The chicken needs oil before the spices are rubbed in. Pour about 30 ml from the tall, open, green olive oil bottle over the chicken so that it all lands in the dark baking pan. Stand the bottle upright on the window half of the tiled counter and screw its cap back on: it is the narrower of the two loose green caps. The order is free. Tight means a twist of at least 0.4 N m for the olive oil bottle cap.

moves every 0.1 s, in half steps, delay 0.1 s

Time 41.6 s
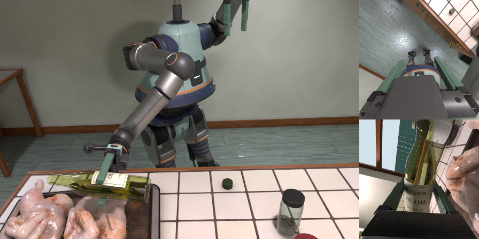C529 R450612372500493400480598493062e499571455 L547556494502600495424498435080e569515562

R565470526482478527500 L530554463473516492500
R564470525482478524500 L534558458471518490500e537510522
R565472526482478524500 L536560457470520489500
R565474526483478525500 L533560457470520489500
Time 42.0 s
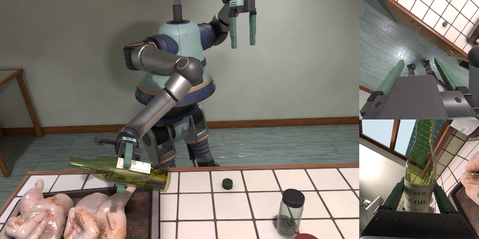C529 R464607377519482403464590476062e505576460 L553568485506597475416491446080e577518567

R570474527483478525500 L530560457468520491500
R573478530482478524500 L527560457468520491500
R577482531482478524500 L522558458468520491500e523516507
R580488533483478525500 L517558456470518489500
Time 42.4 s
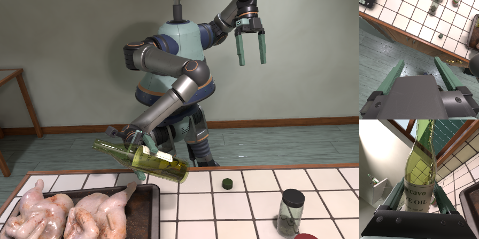C529 R479602383538475411453578458062e511580466 L560581476508587452408487462080e584522569

R586492536483478525500e526512534 L513556458470518489500
R589498539482478524500 L509556460468520491500
R592500538483478522500 L505554461470520492500
R590502537486478522500 L501552463473518492500
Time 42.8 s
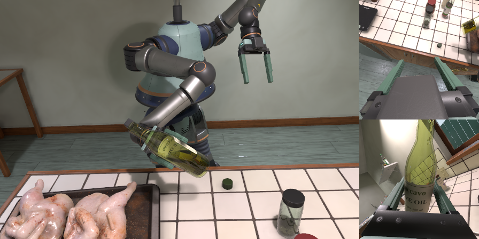C529 R498602391557473422448561441062e517584474 L562594466506574433403488478080e586526567

R587504537486480522500 L494554465474520490500e535550467
R586506539484480524500e519492533 L491554465472520489500e563590468
R592506541484480524500e511460515 L493550462470518492500e546564482
R596506542484478524500e506436502 L492550461468518491500e560624478
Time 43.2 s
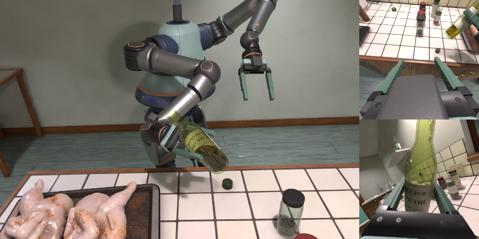C529 R517603400572477435448544427062e521582481 L561606458500559419401491494080e594539560

R593504543482476524500e500430500 L487546464471518490500e564640488
R598506544482476527500e497432500 L498544469473514492500
R596508545483476525500e498436506 L497532476480512493500
R595508547483476525500e495440506 L495522482486510495500
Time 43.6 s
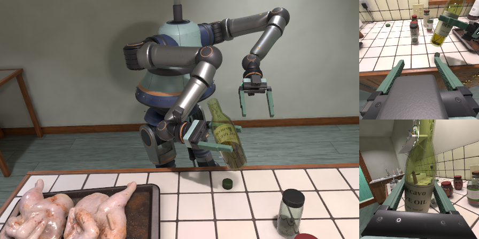C529 R538605409585484450454524414062e521567482 L560616451493542410400497507080e603564557

R592510544483478525500e493446507 L498510490490506496500
R592514541485478526500e495454512 L500504497
R577528536486480522500e498478506
R555546528490486515500e501508499
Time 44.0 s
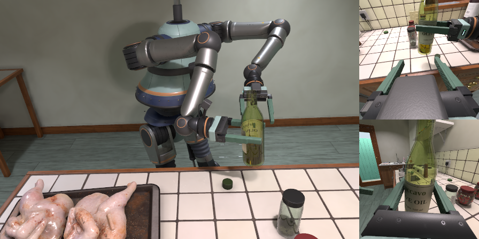C529 R558608418594495466466505406062e520559484 L559618449490537408401500510080e604569557

R529560515495492509500e504530493
R510564506e502542486
R499554501e499540483
R497540500e498528487
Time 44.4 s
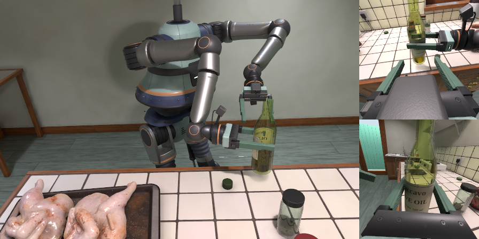C529 R564621421596500471471500404062e520567481 L559618449490537408401500510080e604569557

R500528500e497518489
R501524501e498516493
R499516501
hold
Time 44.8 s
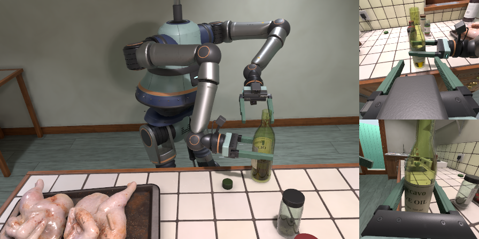C529 R564627421596499471471500404062e520571479 L559618449490537408401500510080e604569557

hold
hold
hold
hold
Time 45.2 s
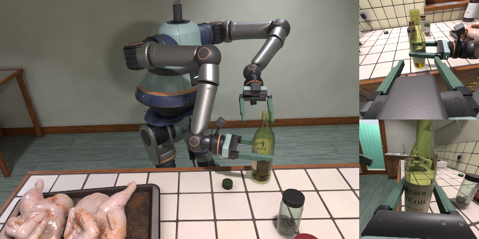C529 R564627421596499471471500404062e520571479 L559618449490537408401500510080e604569557

hold
hold
hold
hold
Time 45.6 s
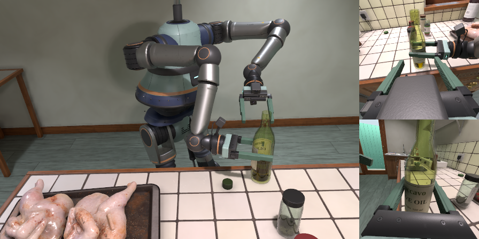C529 R564627421596499471471500404062e520571479 L559618449490537408401500510080e604569557

hold
hold
hold
hold
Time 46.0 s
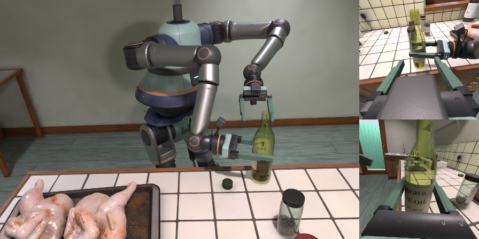C529 R564627421596499471471500404062e520571479 L559618449490537408401500510080e604569557

hold
hold
hold
hold
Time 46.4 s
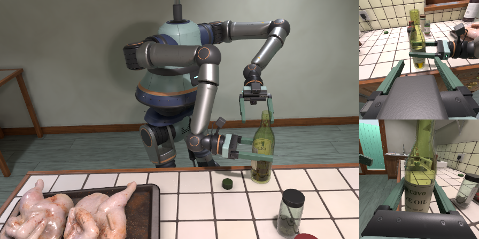C529 R564627421596499471471500404062e520571479 L559618449490537408401500510080e604569557

hold
hold
hold
hold
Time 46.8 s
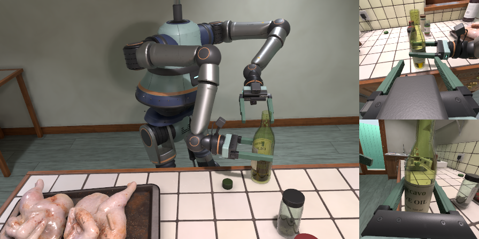C529 R564627421596499471471500404062e520571479 L559618449490537408401500510080e604569557

hold
hold
hold
hold
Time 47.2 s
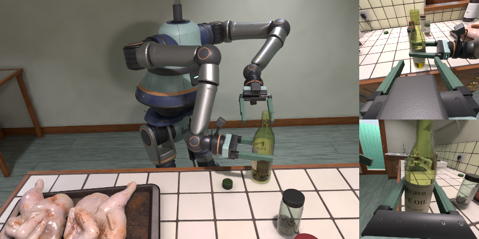C529 R564627421596499471471500404062e520571479 L559618449490537408401500510080e604569557

hold
hold
hold
hold
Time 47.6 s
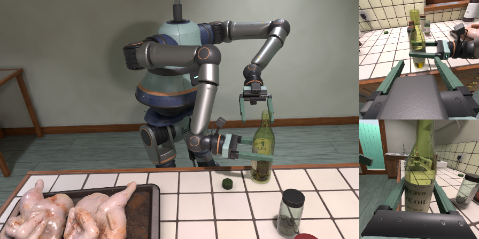C529 R564627421596499471471500404062e520571479 L559618449490537408401500510080e604569557

hold
hold
hold
hold
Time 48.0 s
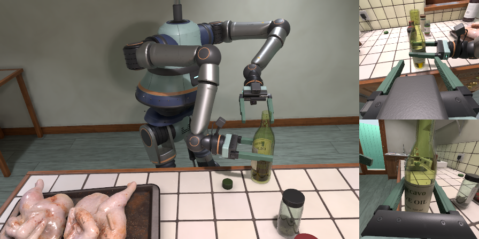C529 R564627421596499471471500404062e520571479 L559618449490537408401500510080e604569557

hold
hold
hold
hold
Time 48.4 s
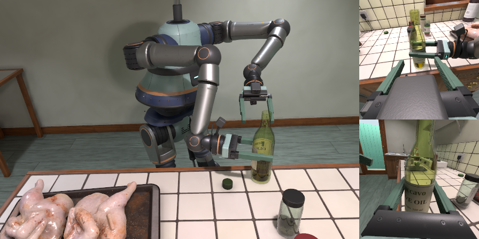C529 R564627421596499471471500404062e520571479 L559618449490537408401500510080e604569557

hold
hold
hold
hold
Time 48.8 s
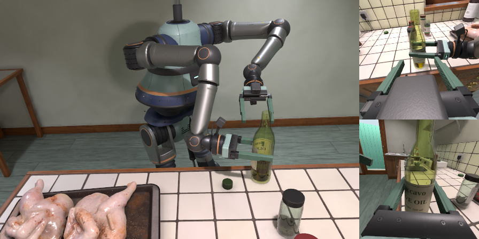C529 R564627421596499471471500404062e520571479 L559618449490537408401500510080e604569557

hold
hold
hold
hold
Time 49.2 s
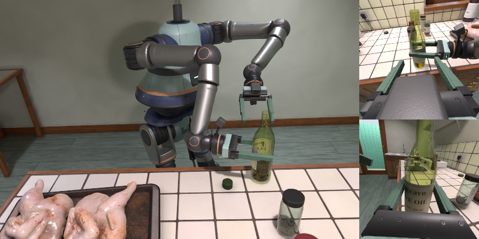C529 R564627421596499471471500404062e520571479 L559618449490537408401500510080e604569557

hold
hold
hold
hold
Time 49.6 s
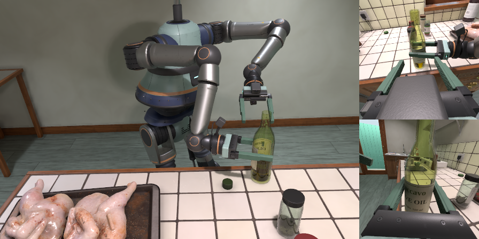C529 R564627421596499471471500404062e520571479 L559618449490537408401500510080e604569557

hold
hold
hold
hold
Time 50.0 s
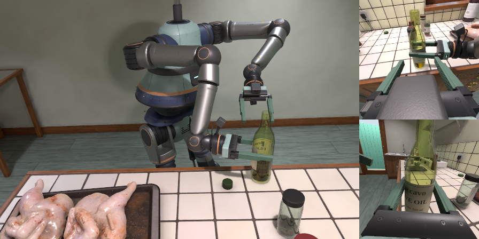C529 R564627421596499471471500404062e520571479 L559618449490537408401500510080e604569557

hold
hold
hold
hold
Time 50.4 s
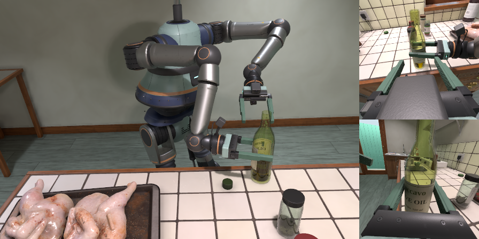C529 R564627421596499471471500404062e520571479 L559618449490537408401500510080e604569557

hold
hold
hold
hold
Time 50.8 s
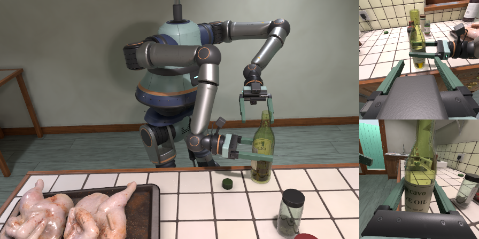C529 R564627421596499471471500404062e520571479 L559618449490537408401500510080e604569557

hold
hold
hold
hold
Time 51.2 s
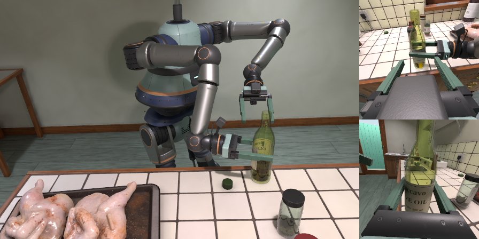C529 R564627421596499471471500404062e520571479 L559618449490537408401500510080e604569557

hold
hold
hold
hold
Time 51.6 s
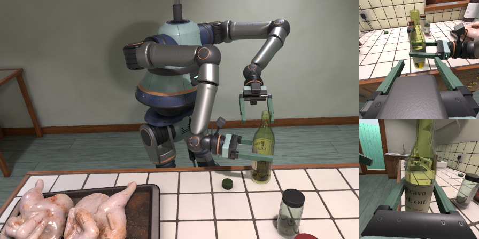C529 R564627421596499471471500404062e520571479 L559618449490537408401500510080e604569557

hold
hold
hold
hold
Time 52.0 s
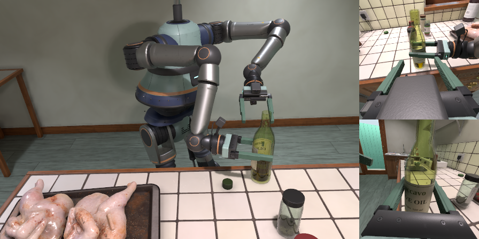C529 R564627421596499471471500404062e520571479 L559618449490537408401500510080e604569557

hold
hold
hold
hold
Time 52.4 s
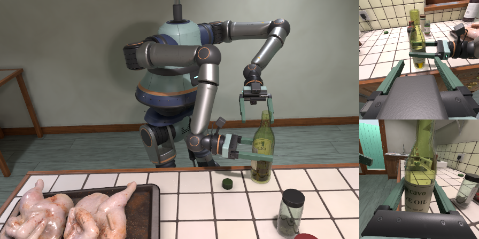C529 R564627421596499471471500404062e520571479 L559618449490537408401500510080e604569557

hold
hold
hold
hold
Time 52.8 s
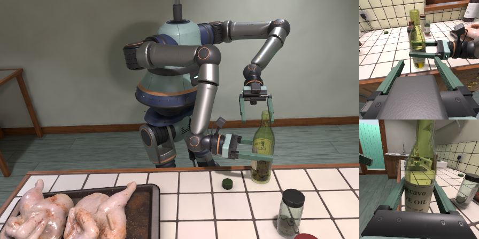C529 R564627421596499471471500404062e520571479 L559618449490537408401500510080e604569557

hold
hold
hold
hold
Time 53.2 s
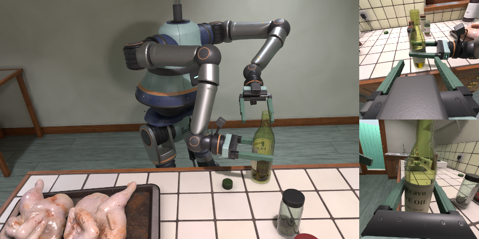C529 R564627421596499471471500404062e520571479 L559618449490537408401500510080e604569557

hold
hold
hold
hold
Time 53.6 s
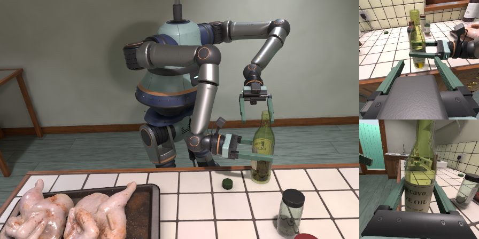C529 R564627421596499471471500404062e520571479 L559618449490537408401500510080e604569557

hold
hold
hold
hold
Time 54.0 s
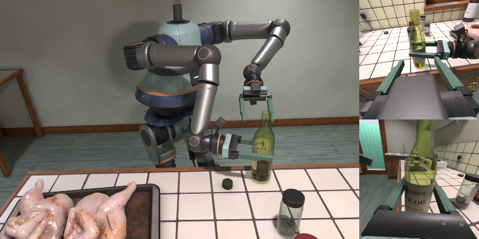C529 R564627421596499471471500404062e520571479 L559618449490537408401500510080e604569557

hold
hold
hold
hold
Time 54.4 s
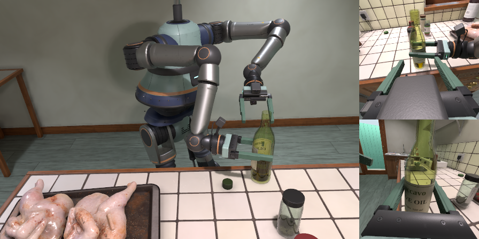C529 R564627421596499471471500404062e520571479 L559618449490537408401500510080e604569557

hold
R499502499501500501518
hold
R500500500
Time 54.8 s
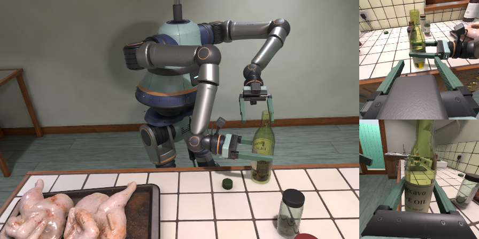C529 R564628421596500471471500404072e520571479 L559618449490537408401500510080e604569557

hold
hold
hold
R492498503500500503500
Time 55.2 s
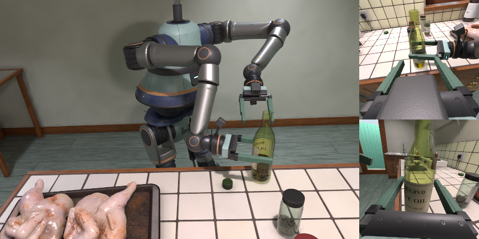C529 R564628421596500471471500404080e520571479 L559618449490537408401500510080e604569557

R475494507500500506500
R460492512502500510500
R446490516503500511500
R440490519502498513500
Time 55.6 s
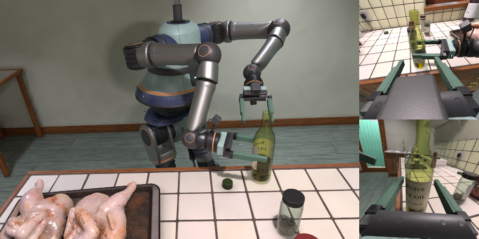C529 R557626423595506471471500404080e520567481 L559618449490537408401500510080e604569557

R439490518499494513500e489476488
R453494511492486509500e481486470
R473498503483476504500e482512466
R487504499477472501500
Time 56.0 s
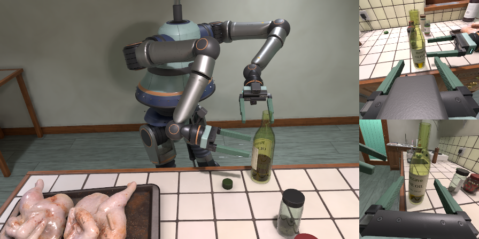C529 R546625426597512477477494403080e518566476 L559618449490537408401500510080e604569558

R490506499476470500500
R490504499477470499500
R490504496476472497500e483532471
R491504498476472497500e471508461
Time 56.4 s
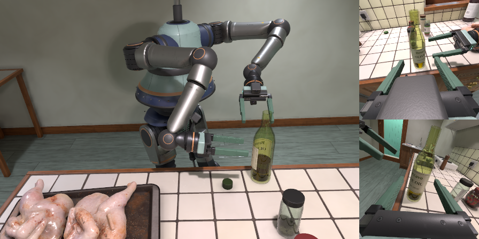C529 R544626426599510497499477403080e515573470 L559618449490537408401500510080e604569557

R490504499476472497500e462498453
R489504498476472497500e464496460
R489506498474472499500e465500464
R490506499474474499500e468500469
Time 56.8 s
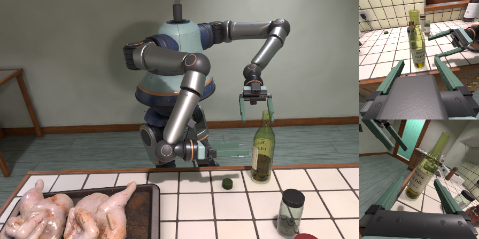C529 R541627425598509516518459410080e507573461 L559618449490537408401500510080e604569557

R489506498474472499500e472504475
R489506498474472499500e472508475
R490506496474474499500e475504480
R489508498474476499500e479506484
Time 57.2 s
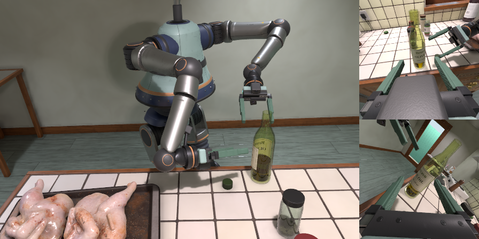C529 R539628425593513534535443426080e500574456 L559618449490537408401500510080e604569557

R489508498474474499500e481512486
R488508495473474500500e482510487
R488510495472476499500e484510488
R490508496472476499500
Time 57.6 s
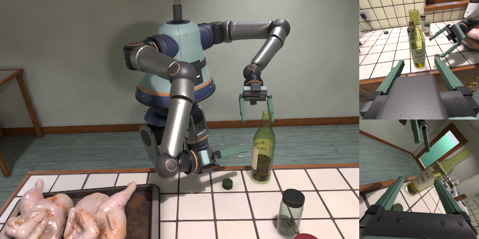C529 R536630424586521547547430446080e496577453 L559618449490537408401500510080e604569557

R490510496472476502500
R490510496472476502500
R490510496472476502500
R491510495472476502500
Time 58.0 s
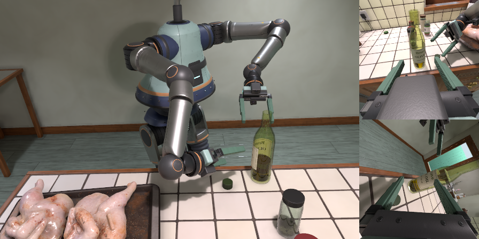C529 R534632423576532556554421472080e495579452 L559618449490537408401500510080e604569557

R491512495470478503500
R493512493470478503500
R496510496472476505500
R494512498472476505500
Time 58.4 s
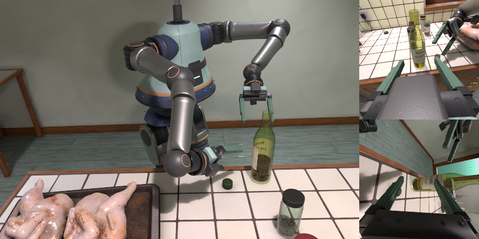C529 R532634422565547560559419499080e496580452 L559618449490537408401500510080e604569557

R493512496472476505500
R496510496473476506500
R496508496475476507500
R496508496475474507500e512490508
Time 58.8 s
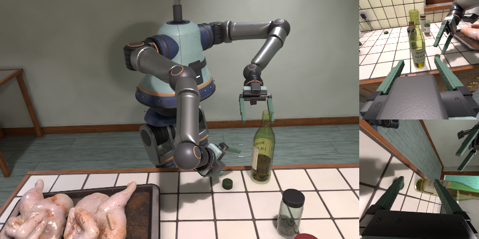C529 R531637422552561560560424526080e499579454 L559618449490537408401500510080e604569557

R496510496475472507500
R498508496476472506500
R497508497476470506500
R497508497476470506500
